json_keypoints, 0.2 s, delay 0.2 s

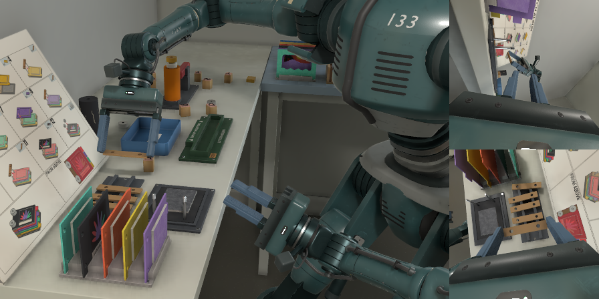R 461 -273 87, 35 45 -82, 79 -61 0, 89. L 335 -64 57, 58 -74 35, -32 19 93, 24. Base. Camera 753 637 517, -45 -79 -42, -87 48 2
{"right": {"points": [419.2, -326.2, 185.7, 418.6, -239.2, 86.7, 504.4, -306.1, 87.2]}, "left": {"points": [265.7, 24.5, 15.1, 327.9, -59.7, 77.8, 342.0, -68.3, 36.6]}, "base": [0.0, 0.0, 0.000]}

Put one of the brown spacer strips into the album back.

{"right": {"points": [400.0, -237.7, 190.6, 400.3, -151.4, 91.8, 484.0, -216.5, 92.1]}, "left": {"points": [265.8, 24.5, 15.1, 328.1, -59.7, 77.7, 342.1, -68.3, 36.5]}, "base": [-0.1, 0.0, 0.000]}
